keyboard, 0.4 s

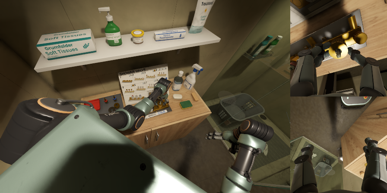R 434 648 136, 0 100 0, -85 0 53, 126, tips 0 -75 146, 12 74 147, -12 74 147. L 124 740 464, 0 100 0, 99 0 -16, 39, tips 0 29 145, 12 -27 146, -12 -27 146. Base. Head 32 54. Camera 1661, 0 81 59, 100 0 0

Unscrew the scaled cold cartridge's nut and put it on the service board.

L> f1 s1 q1 x15
